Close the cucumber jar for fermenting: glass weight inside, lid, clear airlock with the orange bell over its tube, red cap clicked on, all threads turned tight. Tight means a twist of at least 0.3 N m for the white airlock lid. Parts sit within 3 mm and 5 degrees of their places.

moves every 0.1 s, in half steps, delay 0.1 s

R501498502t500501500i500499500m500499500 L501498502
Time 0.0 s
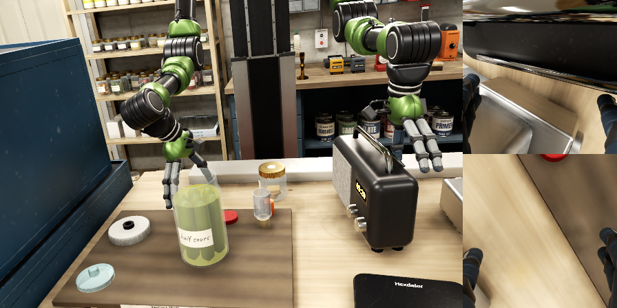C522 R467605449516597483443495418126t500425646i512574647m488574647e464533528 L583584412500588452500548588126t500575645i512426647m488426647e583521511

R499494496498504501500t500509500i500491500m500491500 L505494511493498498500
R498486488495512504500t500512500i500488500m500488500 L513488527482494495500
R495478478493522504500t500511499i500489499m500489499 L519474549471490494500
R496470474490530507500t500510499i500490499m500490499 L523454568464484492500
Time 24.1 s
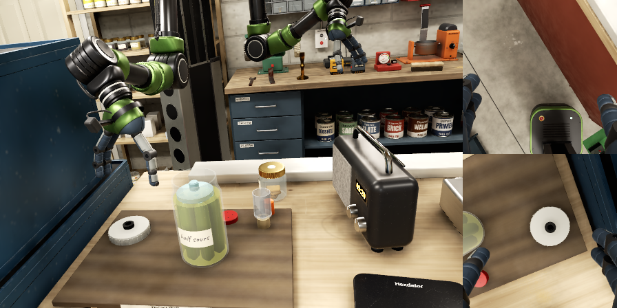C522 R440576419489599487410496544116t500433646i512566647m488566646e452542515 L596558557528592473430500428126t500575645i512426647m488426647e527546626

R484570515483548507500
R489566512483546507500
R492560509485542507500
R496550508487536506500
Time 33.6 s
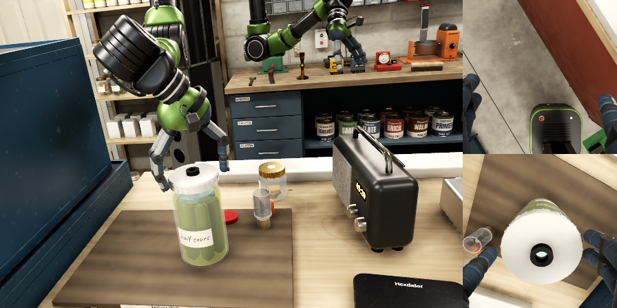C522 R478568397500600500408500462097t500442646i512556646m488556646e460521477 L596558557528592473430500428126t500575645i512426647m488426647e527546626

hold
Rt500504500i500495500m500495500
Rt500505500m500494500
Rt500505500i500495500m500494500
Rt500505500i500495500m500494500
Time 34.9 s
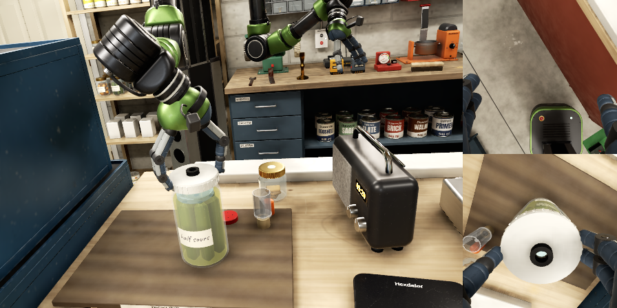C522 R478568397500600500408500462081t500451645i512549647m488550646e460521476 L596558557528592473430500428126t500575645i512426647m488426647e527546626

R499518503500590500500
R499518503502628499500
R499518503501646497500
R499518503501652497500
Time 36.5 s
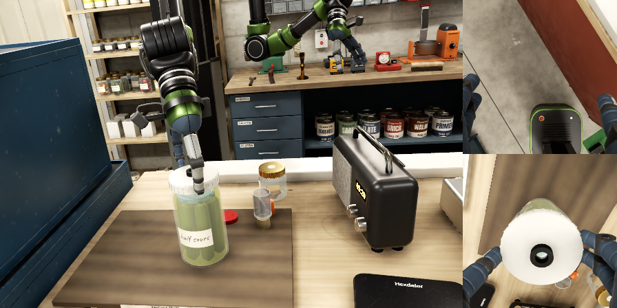C522 R477569396500600500470500595081t500452644i512549646m488550646e463535496 L596558557528592472430500429126t500575645i512426647m488426647e527546626

R501496504499492498500t500498500i500502500m500502500
R502496506500454500500t500497500i500502501m500502501
R500496506500410500500t500496500i500503500m500503500
R499496504498374501500t500492500i500506500m500505500
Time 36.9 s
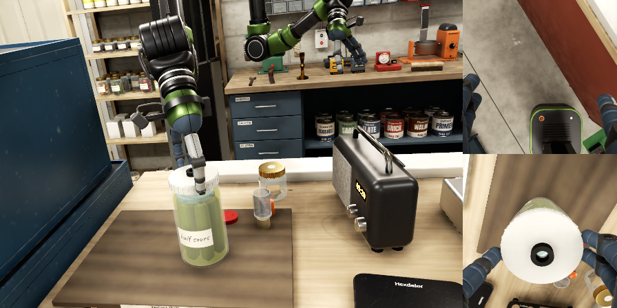C522 R478569396500600500468500595086t500449644i512552646m488553646e463535496 L596558557528592473430500428126t500575645i512426647m488426647e527546626

R501496502497356499500t500494501i500503500m500502500
R500496500499350496500t500497501i500501500
R500496500499348496500
R500496500499346496500
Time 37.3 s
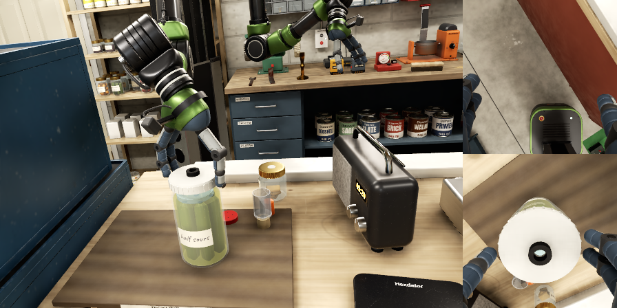C522 R478569397499600501412498548098t500442645i512557646m488556646e460531490 L596558557528592473430500428126t500575645i512426647m488426647e527546626

R501496502499354496500t500501500
R503494503499392496500
hold
hold
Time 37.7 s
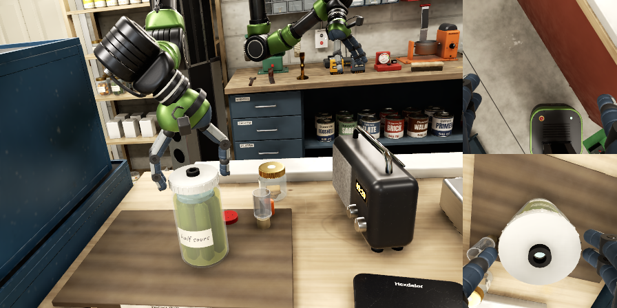C522 R478569397500600500404500472097t500443645i512556646m488556646e459523478 L596558557528592473430500428126t500575645i512426647m488426647e527546626

R499496504500492500500
hold
hold
Rt500505500i500495500m500495500
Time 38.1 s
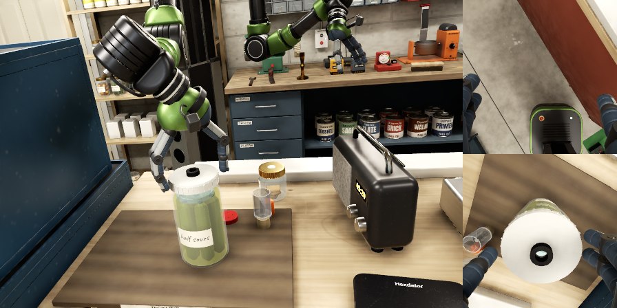C522 R478569397500600500408500461096t500443645i512556646m488556646e460521476 L596558557528592473430500428126t500575645i512426647m488426647e527546626

Rt500506500i500494500m500494500
Rt500506500i500494500m500494500
Rt500506500i500494500m500494500
Rt500501500i500499500m500499500
Rt500514500i500489501m500489501
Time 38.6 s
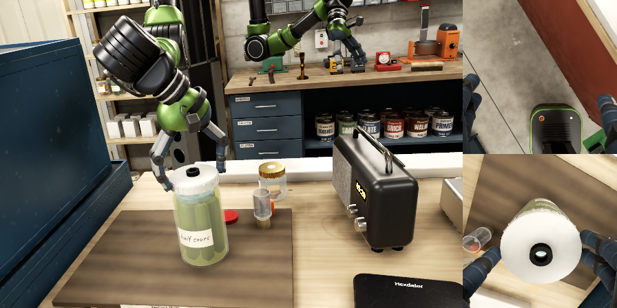C522 R478569397500600500408500461084t500450645i512550646m488550646e460521476 L596558557528592473430500429126t500575645i512426647m488426647e527546626

Rt500528497i500479499m500478499
Rt500539493i500470497m500470497
R501500502t500537493
R499508503t500538492i500468496m500468496
R499516503500508500500
R499518503500546500500
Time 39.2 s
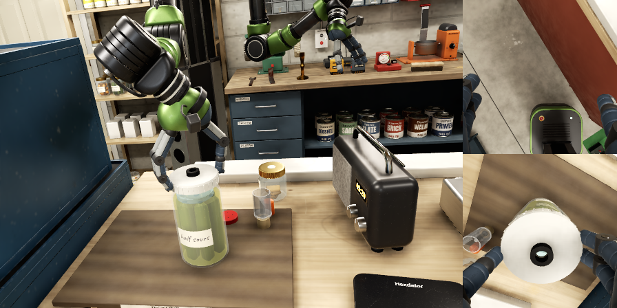C522 R478569397500600500408500461081t500452645i512550646m488550646e460521476 L596558557528592473430500428126t500575645i512426647m488426647e527546626

R498518501502592499500
R498518501502628499500
R498518501501646497500
R498520501501652497500
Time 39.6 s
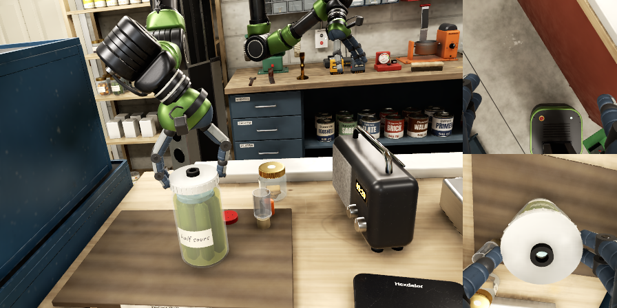C522 R478569397499600500400499497081t500452645i512550646m488550646e459525481 L596558557528592473430500428126t500575645i512426647m488426647e527546626

R499520503499654498500
R499520503499654498500
R499520503497646499500
R499520503497608499500
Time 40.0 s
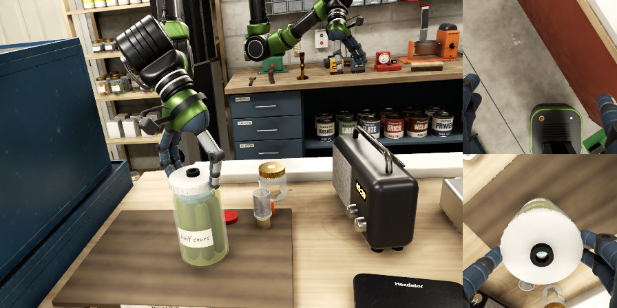C522 R478569396499600501430499571081t500452644i512550646m488550646e461533492 L596558557528592473430500428126t500575645i512426647m488426647e527546626

R499518503497564499500
hold
hold
hold
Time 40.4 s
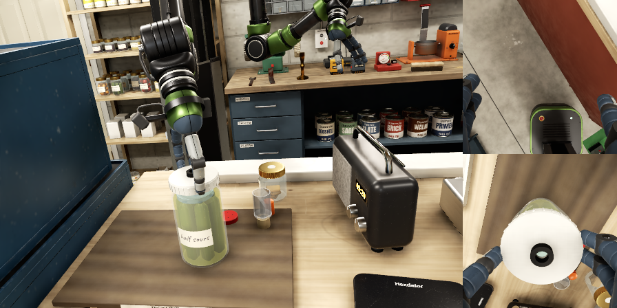C522 R478569396500600500469500595081t500452644i512550646m488550646e463535496 L596558557528592472430500429126t500575645i512426647m488426647e527546626

hold
R499508504t500529496i500476499m500476499
R499500504t500510499i500492500m500492500
R499496504t500499500i500501500m500501500
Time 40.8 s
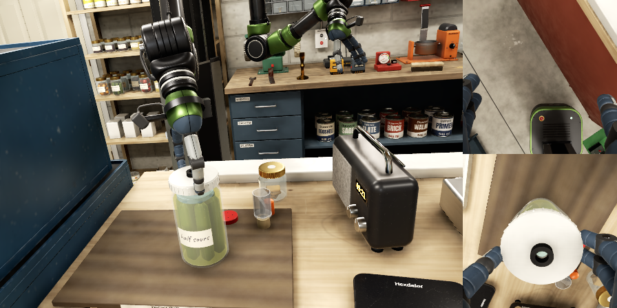C522 R478569396499600500471500596081t500452645i512550646m488550646e463535496 L596558557528592472430500429126t500575645i512426647m488426647e527546626

R501496504499492498500t500498500i500502500m500502500
R501496504499454498500t500497500i500503500m500503500
R499496504500408500500t500497500i500503500m500503500
R499496504500374500500t500492500i500506500m500506500
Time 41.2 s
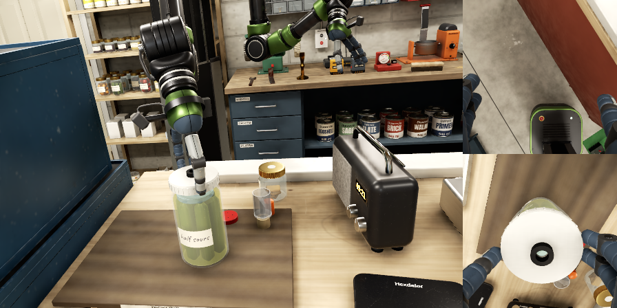C522 R478569396500600501465499594087t500449644i512553646m488553646e463535496 L596558557528592473430500428126t500575645i512426647m488426647e527546626

R501496502497356499500t500494501i500503500m500503500
R501496502499350496500i500501500m500501500
R500496500499346496500t500500501i500499500
R501496502499346496500
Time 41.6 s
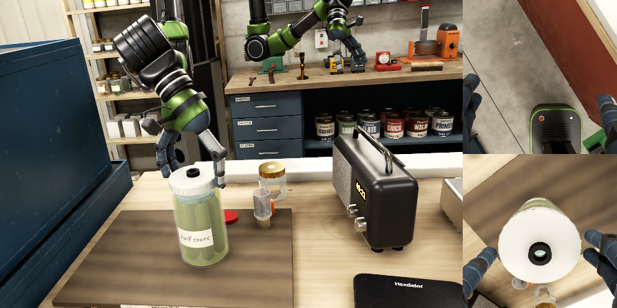C522 R478569397499600501412498548098t500442645i512557646m488557646e460531490 L596558557528592473430500428126t500575645i512426647m488426647e527546626

R501496502499354496500
R503494503499394496500
R503494503499438498500
hold
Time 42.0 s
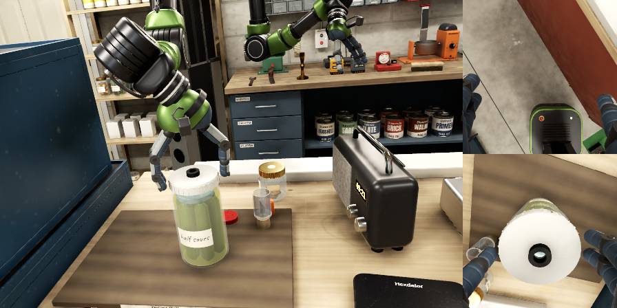C522 R478569397500600500404500472097t500443646i512557646m488557646e459523478 L596558557528592473430500428126t500575645i512426647m488426647e527546626

hold
hold
hold
Rt500504500i500495500m500495500
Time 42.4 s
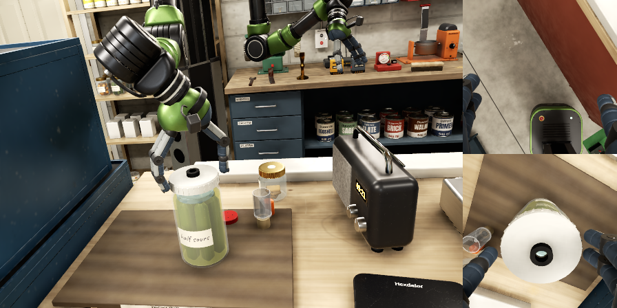C522 R478569397500600500408500461097t500443646i512557646m488557646e460521476 L596558557528592473430500428126t500575645i512426647m488426647e527546626

Rt500505500i500494500m500494500
Rt500505500i500494500m500494500
Rt500505500i500494500m500494500
R499498504t500505500i500499500m500499500
Rt500501500i500499501m500499501
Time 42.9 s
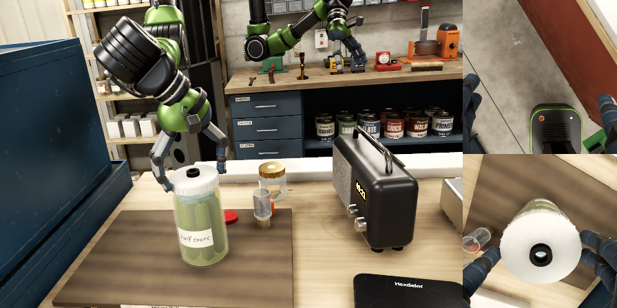C522 R478569397500600500408500461085t500449645i512551646m488551646e460521476 L596558557528592473430500429126t500575645i512426647m488426647e527546626

Rt500513500i500488501m500488501
Rt500527497i500477499m500477499
R499500504t500537492i500469496m500469496
R499508504t500536493
R499516504500508500500t500537493i500468496m500468496
R499518503502546499500t500537493
R499520503502592499500
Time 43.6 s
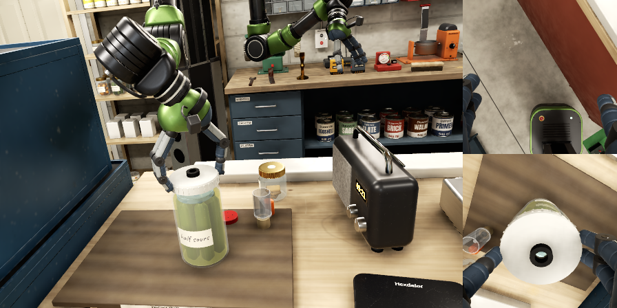C522 R478569397500600499408499462081t500452645i512549646m488550646e460521477 L596558557528592473430500428126t500575645i512426647m488426647e527546626

R499520503501628497500
R499520503501646497500
R499520503501652497500
R499520503499654498500
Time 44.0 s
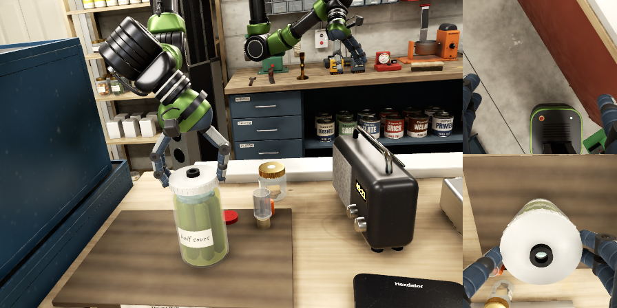C522 R478569397499600500401499517081t500452645i512549646m488550646e459528484 L596558557528592473430500428126t500575645i512426647m488426647e527546626

R499520504499654498500
R499520504497646499500
R501520502497608497500
R501520502497564499500
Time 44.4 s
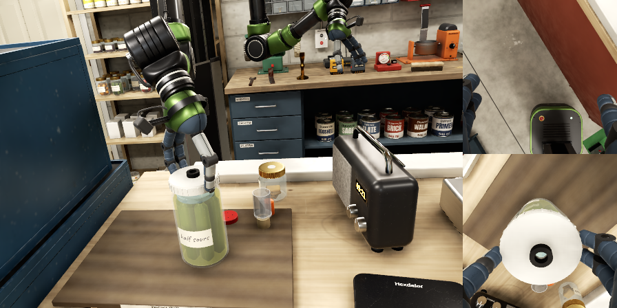C522 R477570396499600501445499584081t500452645i512549646m488550646e462534494 L596558557528592473430500428126t500575645i512426647m488426647e527546626

hold
hold
hold
hold
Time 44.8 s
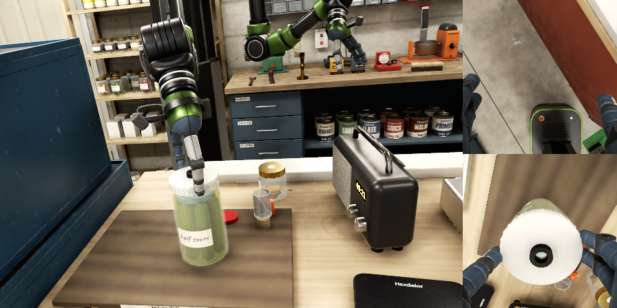C522 R477570396500600500470500595081t500452645i512549646m488550646e463535496 L596558557528592472430500429126t500575645i512426647m488426647e527546626

R501508502t500528496i500476498m500476498
R501496504t500510500i500492500m500492500
R501494502t500499500i500501500m500501500
R501494504499494498500t500498500i500502500m500502500
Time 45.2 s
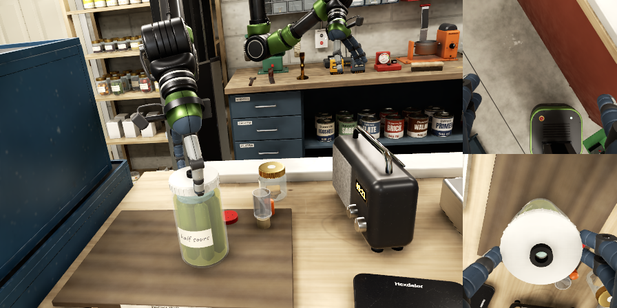C522 R477570396499600500471500596082t500451645i512550646m488550646e463535496 L596558557528592473430500429126t500575645i512426647m488426647e527546626

R501494504499462498500t500497500i500502500m500502500
R502494506499426498500t500496500i500503500m500503500
R499494504497398499500t500493500i500505500m500506500
R501496502497384499500i500503500m500503500
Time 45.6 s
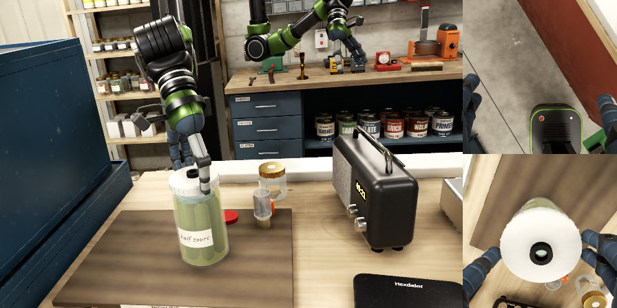C522 R478569397500600501450499586090t500447645i512554646m488554646e462535496 L596558557528592473430500428126t500575645i512426647m488426647e527546626

R500496500497380499500
R501498502499378498500t500499500m500499500
R501496502499378498500
R501496502499376498500
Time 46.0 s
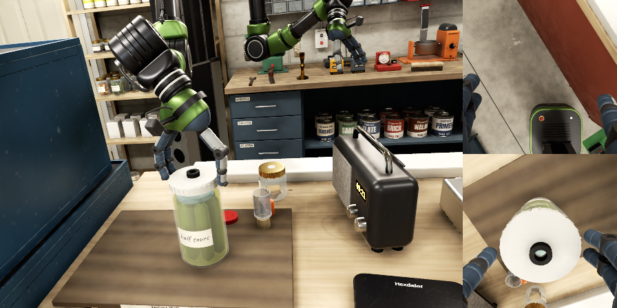C522 R478569397499600500408499538097t500443645i512556646m488557646e460531489 L596558557528592473430500428126t500575645i512426647m488426647e527546626

R499496503499376498500
R499496504499384498500
R501496504499416498500
R501496504499452498500
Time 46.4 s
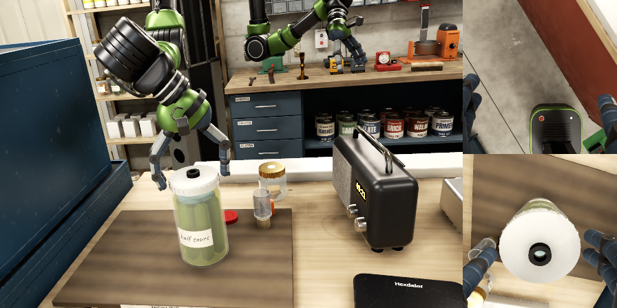C522 R477569397500600500402500481097t500443645i512556646m488556646e459524479 L596558557528592473430500428126t500575645i512426647m488426647e527546626

hold
hold
R499498504500498500500
hold
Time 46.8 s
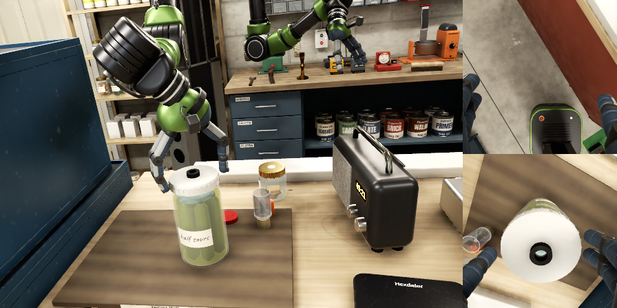C522 R478569397501600500408500461097t500443645i512556646m488556646e460521476 L596558557528592473430500428126t500575645i512426647m488426647e527546626

hold
Rt500506500i500495500m500495500
Rt500507500i500494500m500494500
Rt500507500i500494500m500494500
Rt500507500i500494500m500494500
Rt500502501i500494501m500499501
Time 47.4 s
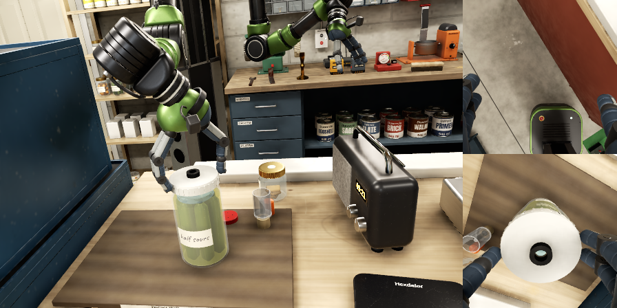C522 R478569397500600500408500461085t500449645i512551646m488552646e460521476 L596558557528592473430500429126t500575645i512426647m488426647e527546626

Rt500516500i500488501m500488501
Rt500532496i500477499m500476499
Rt500544489i500467495m500466495
R501500502i500467495
R499516503i500465495m500465495
R499530503500506500500m500464495
R499534503501534502500
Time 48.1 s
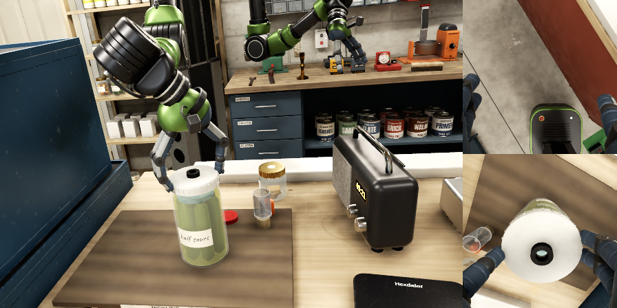C522 R478569397501600500408501461080t500453645i512550647m488550647e460521476 L596558557528592473430500428126t500575645i512426647m488426647e527546626

R499534503501566502500
R498532501502592499500
R498532501501606497500
R496532501503610497500
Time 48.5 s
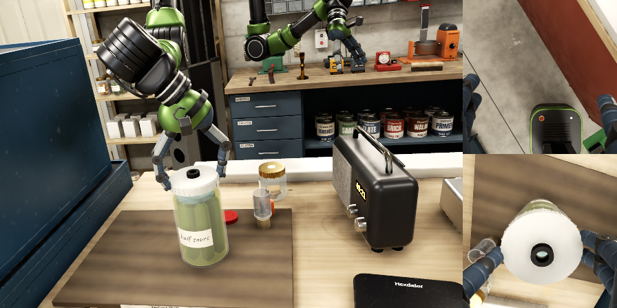C522 R478570397499600499401499486080t500453644i512550646m488551646e459524480 L596558558528592472430500428126t500575645i512426647m488426647e527545626

R497532503503610497500
R497532503501602497500
R499532503501592497500
R499532503501584497500
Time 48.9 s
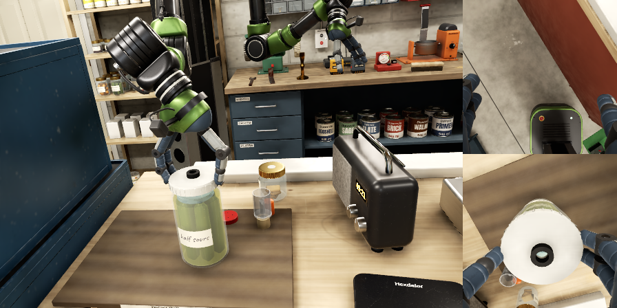C522 R478570396499600499407500537080t500453644i512550646m488550646e460530488 L596558558528592472430500428126t500575645i512426647m488426647e527546626

R499532503501576497500
R499532504501556497500
R499532504499534498500
hold
